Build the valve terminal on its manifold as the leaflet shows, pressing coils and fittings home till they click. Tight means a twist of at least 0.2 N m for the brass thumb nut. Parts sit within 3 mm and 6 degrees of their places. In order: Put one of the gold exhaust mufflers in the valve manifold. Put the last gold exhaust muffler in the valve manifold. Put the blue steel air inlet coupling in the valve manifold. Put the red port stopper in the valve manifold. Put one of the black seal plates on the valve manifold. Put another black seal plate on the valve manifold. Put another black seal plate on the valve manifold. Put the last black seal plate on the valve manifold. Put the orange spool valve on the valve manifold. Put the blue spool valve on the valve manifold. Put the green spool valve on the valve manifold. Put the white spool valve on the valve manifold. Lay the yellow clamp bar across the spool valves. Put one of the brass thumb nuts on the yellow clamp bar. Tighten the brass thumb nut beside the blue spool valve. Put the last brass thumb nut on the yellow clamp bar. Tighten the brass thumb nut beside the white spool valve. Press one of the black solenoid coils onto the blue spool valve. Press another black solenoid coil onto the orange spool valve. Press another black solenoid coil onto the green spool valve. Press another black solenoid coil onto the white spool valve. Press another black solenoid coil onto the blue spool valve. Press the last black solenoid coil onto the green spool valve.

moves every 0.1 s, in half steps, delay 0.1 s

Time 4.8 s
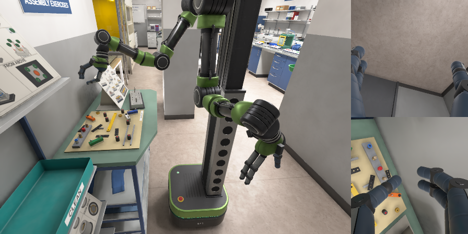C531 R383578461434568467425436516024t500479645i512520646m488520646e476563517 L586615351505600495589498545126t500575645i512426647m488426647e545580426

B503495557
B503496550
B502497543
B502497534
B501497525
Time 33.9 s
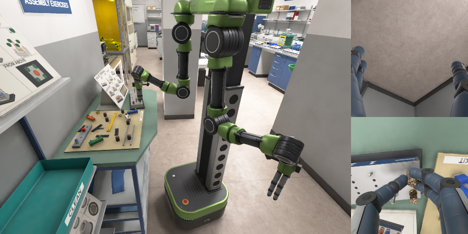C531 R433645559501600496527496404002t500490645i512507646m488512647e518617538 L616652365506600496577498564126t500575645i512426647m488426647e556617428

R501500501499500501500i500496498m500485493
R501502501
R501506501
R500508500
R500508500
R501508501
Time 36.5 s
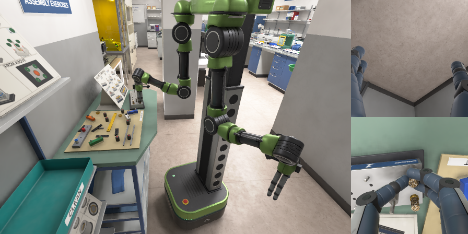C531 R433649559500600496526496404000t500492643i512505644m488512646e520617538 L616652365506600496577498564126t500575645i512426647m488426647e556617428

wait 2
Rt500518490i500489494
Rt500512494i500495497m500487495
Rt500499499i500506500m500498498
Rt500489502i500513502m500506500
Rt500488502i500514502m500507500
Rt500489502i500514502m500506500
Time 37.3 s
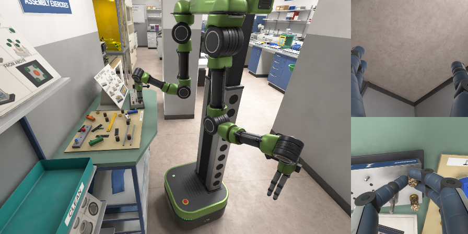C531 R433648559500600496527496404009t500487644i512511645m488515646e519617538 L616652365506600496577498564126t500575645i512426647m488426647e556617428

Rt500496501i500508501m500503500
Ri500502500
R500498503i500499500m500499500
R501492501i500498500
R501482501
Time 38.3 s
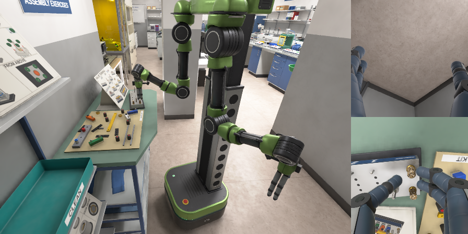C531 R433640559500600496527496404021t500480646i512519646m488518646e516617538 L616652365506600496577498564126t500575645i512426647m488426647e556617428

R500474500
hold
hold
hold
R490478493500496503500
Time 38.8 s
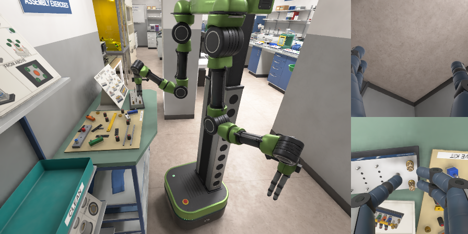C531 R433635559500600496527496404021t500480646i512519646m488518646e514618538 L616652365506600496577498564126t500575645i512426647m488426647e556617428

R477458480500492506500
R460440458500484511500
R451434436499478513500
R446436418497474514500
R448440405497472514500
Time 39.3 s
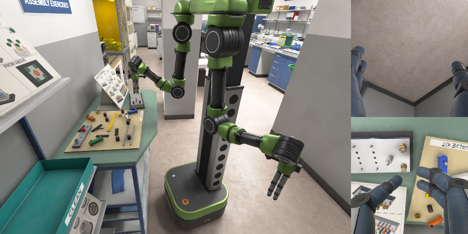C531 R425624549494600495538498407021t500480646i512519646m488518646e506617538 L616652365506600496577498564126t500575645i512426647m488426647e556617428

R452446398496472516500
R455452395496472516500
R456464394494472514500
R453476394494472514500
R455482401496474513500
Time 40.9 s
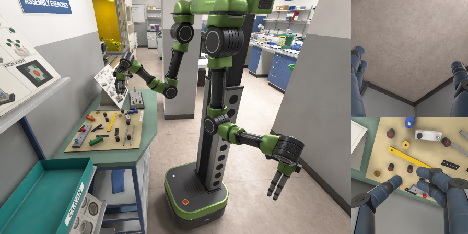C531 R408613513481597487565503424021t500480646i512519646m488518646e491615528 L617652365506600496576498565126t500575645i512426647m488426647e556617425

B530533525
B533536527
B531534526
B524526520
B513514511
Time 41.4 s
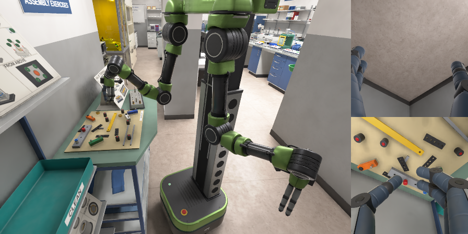C531 R398613476482597487572504430021t500480646i512519646m488518646e480615500 L620653347507600497570497571126t500575645i512426647m488426647e554617404

hold
hold
hold
hold
hold
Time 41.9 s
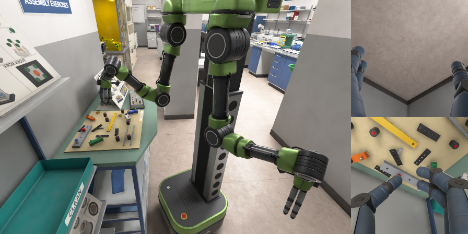C531 R399613475482597485572503431021t500480646i512519646m488518646e480615499 L621652348506600496569498572126t500575645i512426647m488426647e554617403

hold
hold
hold
hold
hold
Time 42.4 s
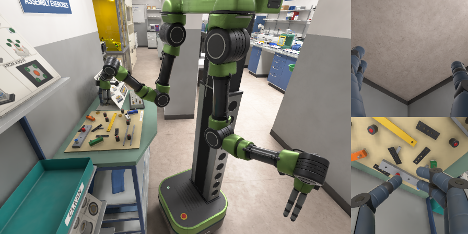C531 R398613473482597486572503431021t500480646i512519646m488518646e480615499 L621652347507600497569498572126t500575645i512426647m488426647e554617403

hold
hold
R483486475503508497500t500498500i500502500m500503500
R465472448503518494500
R444472415501526496500
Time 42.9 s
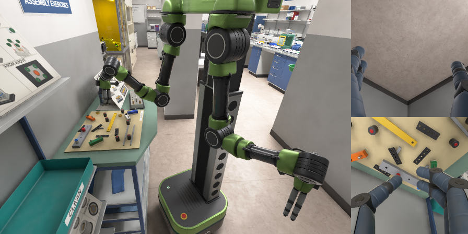C531 R397612471483598487571503429023t500479646i512519646m488519646e475614495 L621652347507600497569498572126t500575645i512426647m488426647e554617403

R432486398499530499500
R427506390497532500500
R427522390494534500500
R431544397494534497500
R436566405496534493500
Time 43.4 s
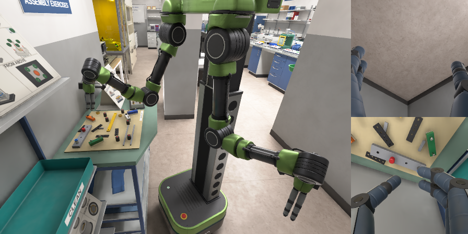C531 R382612450482598490553501415025t500478646i512521646m488521646e459604480 L620652347507600497569498572126t500575645i512426647m488426647e554617403

R446592424500532486500
R458610441506532480500
R473614462509530475500
R486604480511526475500
R494572494509518480500
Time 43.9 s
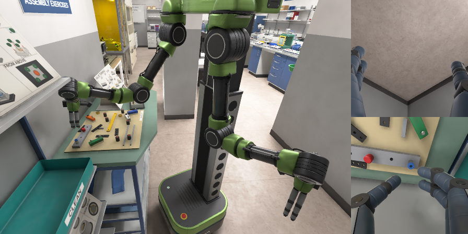C531 R373632435493600496532499405025t500478646i512521646m488521646e449594471 L621652347507600497569498572126t500575645i512426647m488426647e554617403

hold
hold
hold
hold
hold
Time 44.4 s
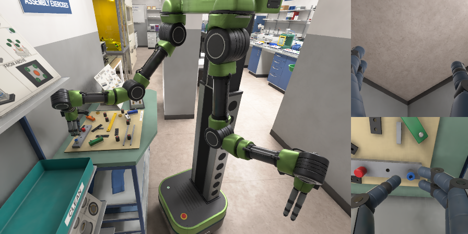C531 R372639435500600500526500404025t500478646i512521646m488521646e446591469 L621652347507600497569498572126t500575645i512426647m488426647e554617403

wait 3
R501498504
hold
hold
R483504500
R469514497
R469532497
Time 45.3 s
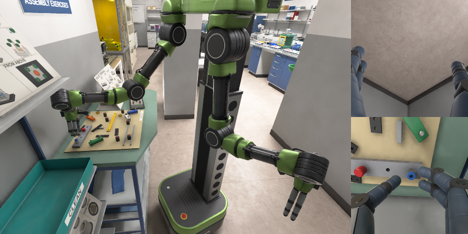C531 R370640435500600500526500404025t500478646i512521646m488521646e444590469 L621652347507600497569498572126t500575645i512426647m488426647e554617403

R482550499
R494554500500500500500
R500546503
R501534501
R503526503
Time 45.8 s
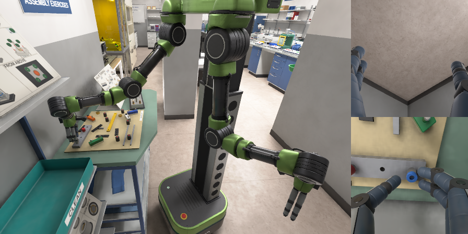C531 R368650434500600500526500404025t500478646i512521646m488521646e442587468 L621652347507600497569498572126t500575645i512426647m488426647e554617403

R501518501
R501512501
R500506503
hold
hold
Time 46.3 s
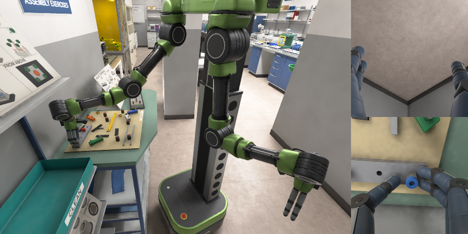C531 R367653434500600500526500404025t500478646i512521646m488521646e442587467 L621652347507600497569498572126t500575645i512426647m488426647e554617403

hold
R501500501t500504500i500496500m500496500
R501502501t500505500m500495500
Rt500505500i500496500
Rt500505500i500495500m500495500
Rt500505500m500495500
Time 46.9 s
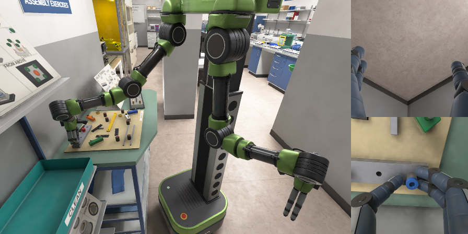C531 R368653434500600500526500404015t500484646i512516646m488516646e442587467 L621652347507600497569498572126t500575645i512426647m488426647e554617403

Rt500505500i500496500m500495500
Rt500505500i500495500m500495500
Rt500501500m500499500
Ri500495500
Rt500504498i500498499m500496499
R501492504t500510496i500496498m500492497
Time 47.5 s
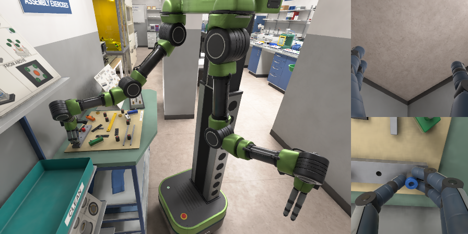C531 R368653434500600500526500404008t500487646i512511647m488513647e442587467 L621652347507600497569498572126t500575645i512426647m488426647e554617403

R501484504t500511495i500495497
R500470503t500510496m500492497
R500458503i500494498
R501438504500504500500i500494498m500491497
R504426507499508501500
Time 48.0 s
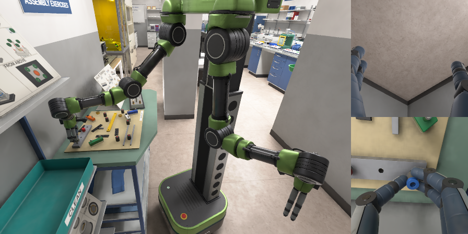C531 R367648434500600500526500404005t500490645i512511646m488512647e442587468 L621652347507600497569498572126t500575645i512426647m488426647e554617403

R507434516491516511500m500491496
R510452527480522523500t500509496i500493497m500490496
R514466542470530535500t500510496i500492497m500489496
R518472555463536542500t500511495i500492496m500489495
R523474571460544542500
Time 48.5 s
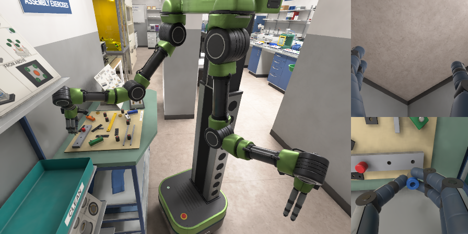C531 R369637438485598489513491401004t500490645i512510646m488512647e451598477 L621652347507600497569498572126t500575645i512426647m488426647e554617403

R525476582458550540500
R528478593456556535500
R530482600458560531500
R531484608458562525500
R531486613456564521500
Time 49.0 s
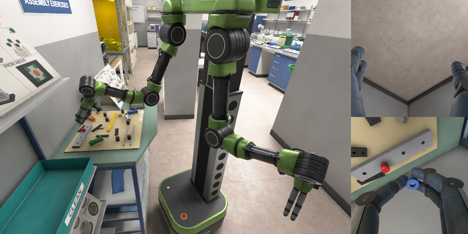C531 R373632456452583474482461410004t500490645i512510646m488512646e469612493 L621652347507600497569498572126t500575645i512426647m488426647e554617403

R534488619458566517500
R534490622458568514500
R535490626459568510500
R534490627460568508500
R535492629460570506500
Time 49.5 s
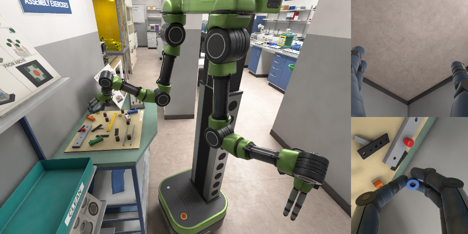C531 R379629481431569479451434443004t500490645i512510646m488512646e485617505 L621652347507600497569498572126t500575645i512426647m488426647e554617403

R535492632462570504500
R535494632462572504500
R535494632463572503500
R535496632463572503500
R535496632465572504500
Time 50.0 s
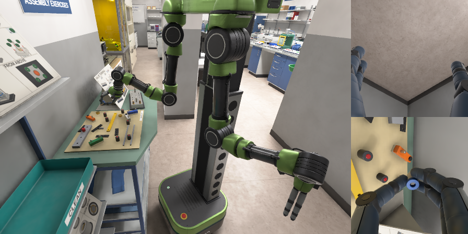C531 R386628509423563499437423494004t500490645i512510646m488512646e496617508 L621652347507600497569498572126t500575645i512426647m488426647e554617403

R534498633466574503500
R534496633466574503500
R532496632466574503500
R532498632466572503500
R531498630466572503500
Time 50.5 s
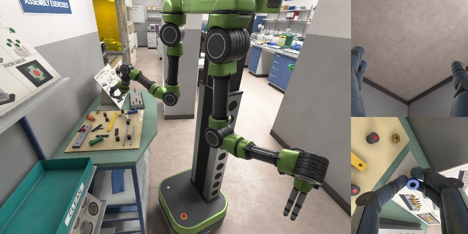C531 R393627537427565523449427545004t500490645i512510645m488512646e497618509 L621652347507600497569498572126t500575645i512426647m488426647e554617403

R531498630465572504500
R531498630465574504500
R532498629463574503500
R530498626465572501500
R530500623463570500500
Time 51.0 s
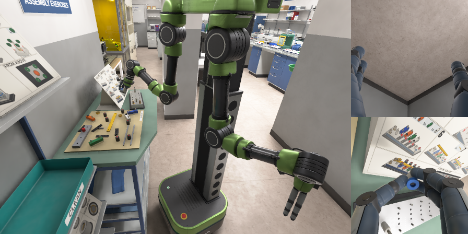C531 R400627564443572540485443581004t500490645i512510645m488512646e491617514 L621652347507600497569498572126t500575645i512426647m488426647e554617403

R528500622462570499500t500510496i500493497m500488495
R528500622459570499500
R527500617459570496500
R527500615458568494500
R524500609456566490500
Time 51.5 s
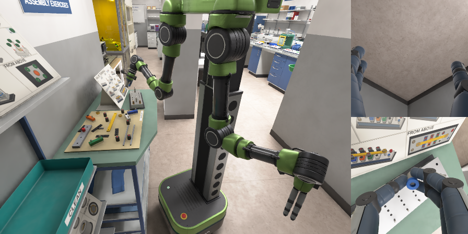C531 R406628590466585540530469590004t500490645i512510645m488512646e481614528 L621652347507600497569498572126t500575645i512426647m488426647e554617403

R524500606455564486500
R521500600452562483500
R520502596452560480500
R520504588452556477500
R518506581458552477500
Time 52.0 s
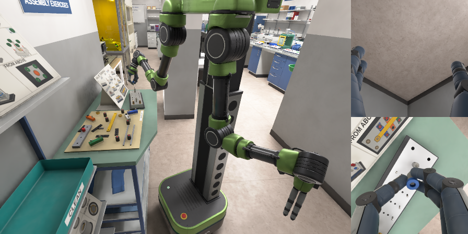C531 R411629611491598518566492574004t500490645i512510645m488512646e471603550 L621652347507600497569498572126t500575645i512426647m488426647e554617403

R518508572470548484500
R515512564486544491500
R513510541496530499500
R508504520500516500500
hold
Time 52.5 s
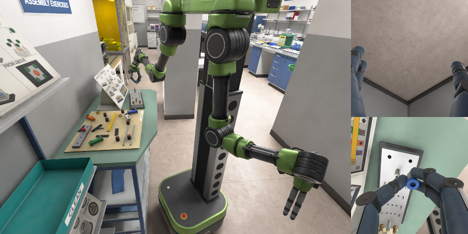C531 R414632624502600502585497552004t500490645i512510645m488512646e469597560 L621652347507600497569498572126t500575645i512426647m488426647e554617403

R501498501
hold
hold
R497504497501500499500
R496512496
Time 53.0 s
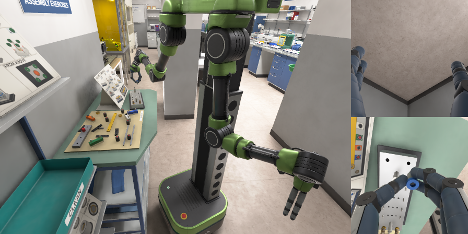C531 R414632625503600502586497551004t500490645i512510645m488512646e469597560 L621652347507600497569498572126t500575645i512426647m488426647e554617403

R496532496
R499550496
R500560497
R501556499
R501546499
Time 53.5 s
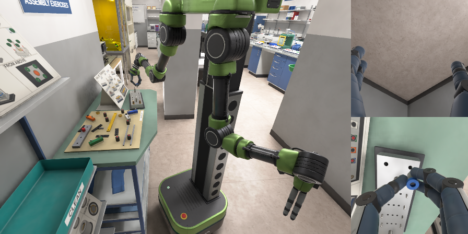C531 R414641624503600502586496551004t500490645i512510645m488512646e470598558 L621652347507600497569498572126t500575645i512426647m488426647e554617403

R501534499
hold
R501508499
hold
hold
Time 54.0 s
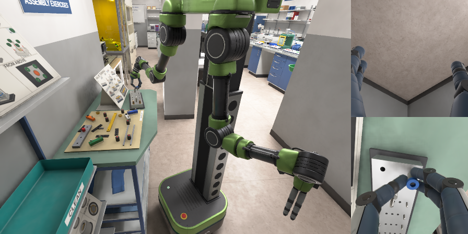C531 R414646624503600502586496551004t500490645i512510645m488512646e470598558 L621652347507600497569498572126t500575645i512426647m488426647e554617403

hold
hold
hold
R503496497
R501496496
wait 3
Rm500487494
R503500500500502497500
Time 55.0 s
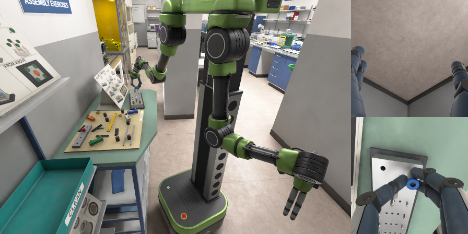C531 R414646624503600503586496551004t500490645i512510645m488512646e470599557 L621652347507600497569498572126t500575645i512426647m488426647e554617403

R503502500
R503504500
R501506499500500500500
R501506499
R501506499
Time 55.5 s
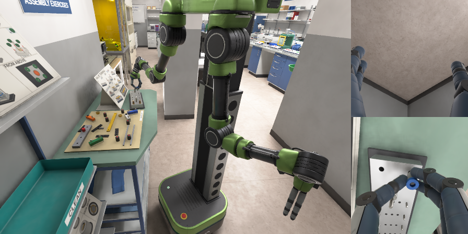C531 R414647624504600502586495550004t500490645i512510645m488511646e470599557 L621652347507600497569498572126t500575645i512426647m488426647e554617403

R500506500
hold
hold
hold
Rt500513495i500491497m500486494
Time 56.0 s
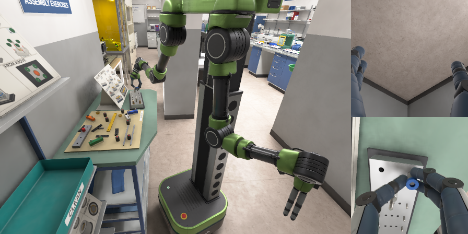C531 R414648624504600503586495550004t500490645i512510645m488511646e470598557 L621652347507600497569498572126t500575645i512426647m488426647e554617403

R501506499t500519491i500486494m500481491
R501508499t500520490
R503514500i500486493m500480490
R503518500
R503524500
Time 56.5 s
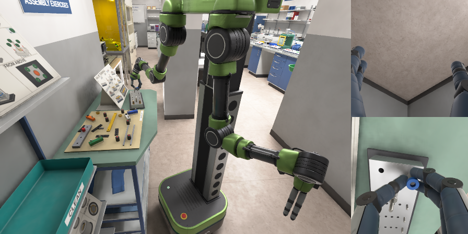C531 R414649624504600503586495550002t500491644i512509645m488511646e470599557 L621652347507600497569498572126t500575645i512426647m488426647e554617403

R503526500
R503530500
hold
hold
R501510501t500521489i500486494m500483493
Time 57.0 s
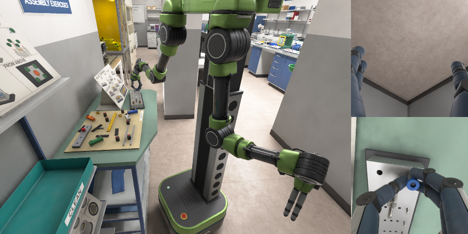C531 R414651624504600503586495550002t500491644i512509645m488511645e470599557 L621653347507600497569498572126t500575645i512426647m488426647e554617403

R501502501
R501496501
R501492501
hold
R501492501
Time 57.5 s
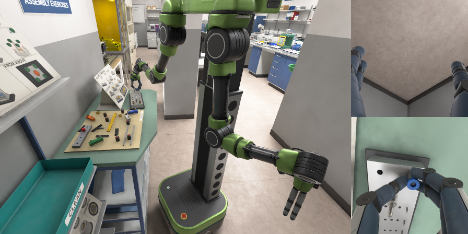C531 R414650624504600502586495550002t500491644i512509645m488512646e470599557 L620652347507600497569498572126t500575645i512426647m488426647e554617403

hold
hold
Rt500510495i500492496m500490496
Rt500499500i500499500m500499500
Rt500498500i500501500m500501500
